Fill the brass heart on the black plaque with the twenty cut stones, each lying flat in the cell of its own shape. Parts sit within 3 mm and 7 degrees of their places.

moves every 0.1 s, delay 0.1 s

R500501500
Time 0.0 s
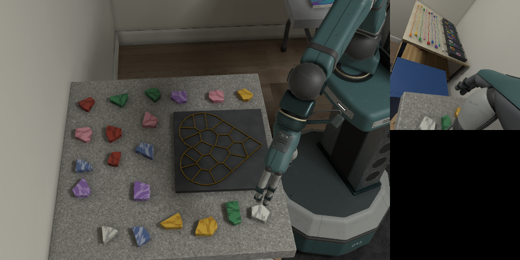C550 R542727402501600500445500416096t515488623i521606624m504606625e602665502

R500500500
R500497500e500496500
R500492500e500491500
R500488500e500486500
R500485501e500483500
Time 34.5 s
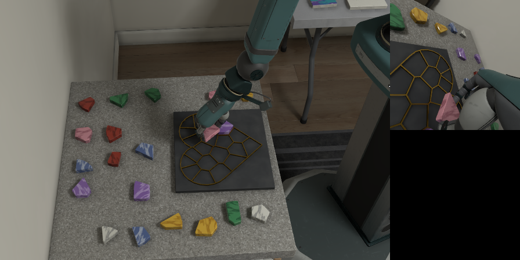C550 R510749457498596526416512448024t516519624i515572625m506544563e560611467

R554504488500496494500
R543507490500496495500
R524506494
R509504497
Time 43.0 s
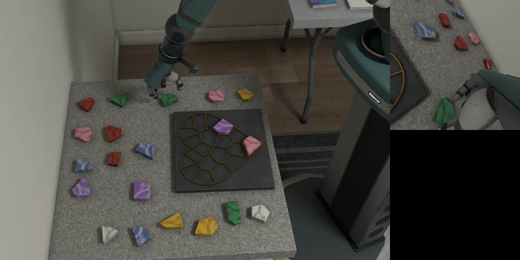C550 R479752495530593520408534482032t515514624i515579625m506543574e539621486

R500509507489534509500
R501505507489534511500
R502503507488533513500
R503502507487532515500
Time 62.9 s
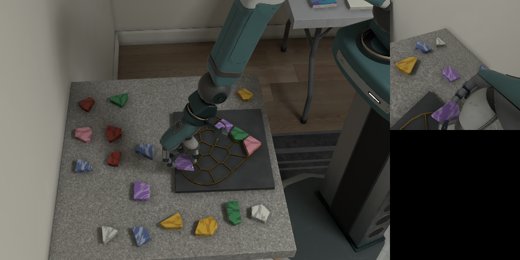C550 R493749433517598495403516484023t515520624i515571626m507544563e545615454

R563502531504498493500
R558504529504499494500
R548507525503499495500
R533508517502500496500
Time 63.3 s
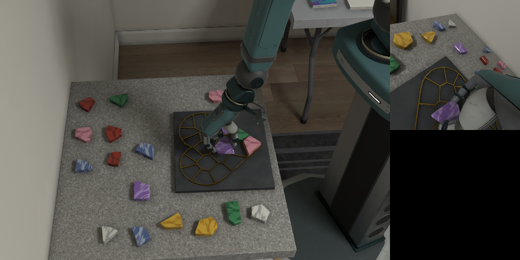C550 R518750445525597500404525484023t515520624i515571626m507544563e551607458

R515505508
hold
hold
hold
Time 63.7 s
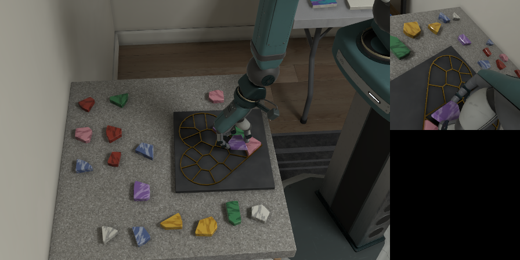C550 R524751448527596501405527484023t515520624i515571626m507544563e551607459

hold
R500501501
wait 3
R500504501500500499500
R501506502500501498500
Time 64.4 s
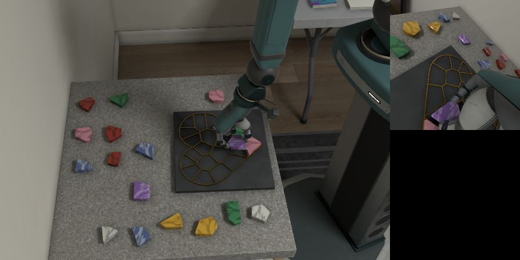C550 R524751449528596502405527484023t515520624i515571626m507544563e551607460

R501508502
R501509501500500499500
R500508500
R500507500
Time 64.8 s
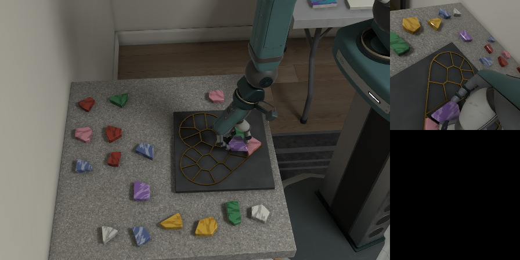C550 R524754449529596502406529485023t515520624i515571626m507544563e549609460

R499505500
R498504500
R498503499
R498502499
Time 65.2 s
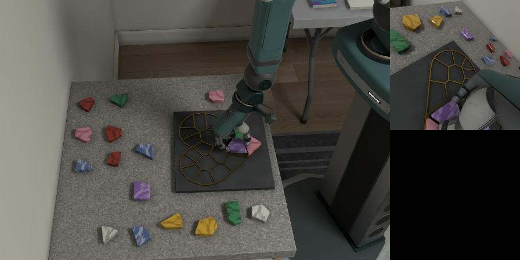C550 R524756449530596502406530485023t515520624i515571626m507544563e547611459

hold
R499502500
hold
hold
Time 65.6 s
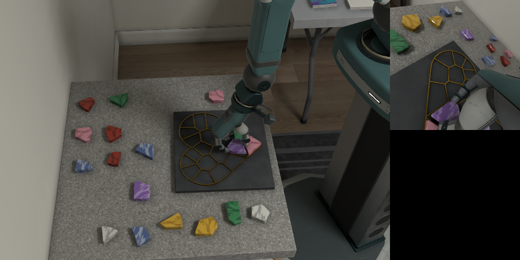C550 R524756449530595502406530485023t515520624i515571625m507544563e547611459

R500501501t500509499i500493499m500501499
R500500501t500503500i500498500m500501500
R500499500t500499500i500501500m500499500
R500497500t500497500i500503500m500499501
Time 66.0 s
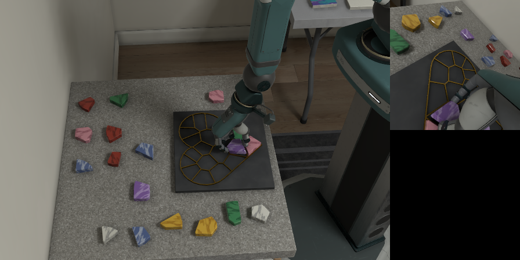C550 R523756449530596502406529485024t515519625i515571626m507545563e547611459

R500493500t500495500i500505500
R500489500t500493500i500508500m500500505
R500485500t500497500i500506500m500500506
R501485498500499500500m500499507
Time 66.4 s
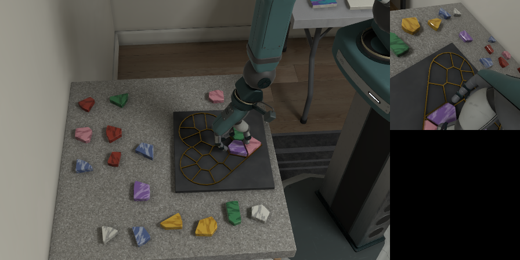C550 R523753449529596502406529485031t515515625i515577626m507544564e549608460

R504493487500494503500m500500506
R509501472500487505500
R513507458500481507500m500500503
R516508449499478509500
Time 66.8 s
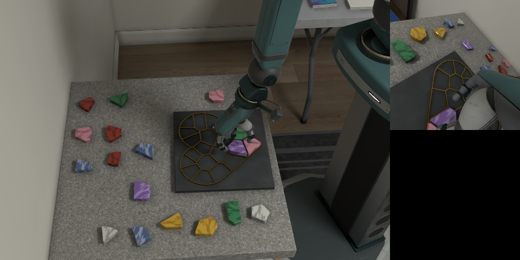C550 R525749444526597504406526476033t515514625i515580626m507543572e553605457

R519505445498477510500
R520502444498476510500
R520501443497476510500
R519503445497478510500
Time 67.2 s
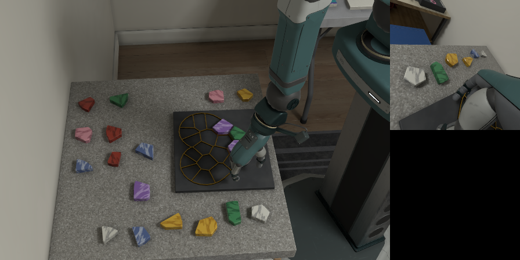C550 R531751423510599509417513446033t515514625i515580626m507543574e556608442

R517510452497482509500
R514517462497486507500
R509514477498492504500
hold
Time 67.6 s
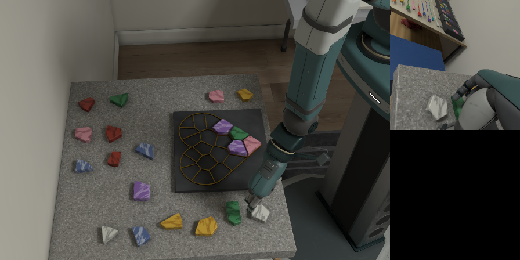C550 R536754404495600507433502426033t515514625i515580626m507543574e560614429

hold
hold
hold
hold
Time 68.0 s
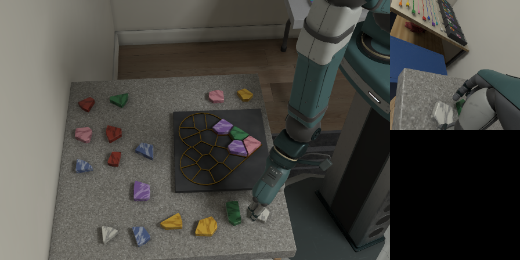C550 R537756402494600506435500424033t515514625i515580626m507543574e560615427

R500507500499501500500t500505500i500495500
R499513500499502499500
R499514500t500505500i500495500
R500512500t500504500i500494500
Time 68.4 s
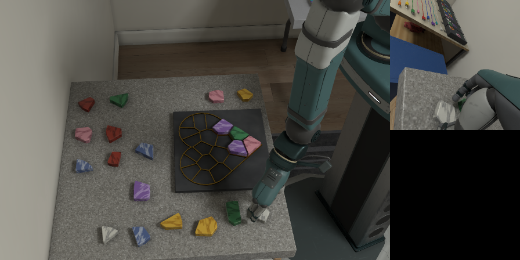C550 R537758401495600505434500425028t515517625i515577626m507543574e559618426

R500507500t500504500i500493500
Rt500504500i500494500
Rt500501500
R500501500499501500500t500504499i501495499
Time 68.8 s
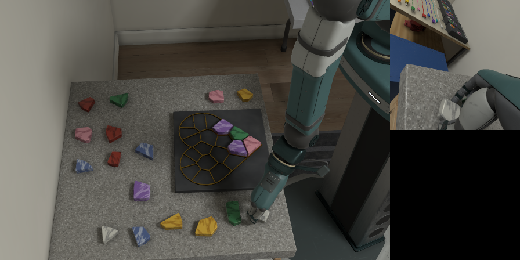C550 R537761401495600505434500425022t515520625i515571626m507543574e558621424

R500501501497506497500t500508498i501491498m500500497
R499502502494512494500t500510498i501490497
R498502502491518492500t501511498i501489497m500500497
R498501503488522491500t501511498m500500497
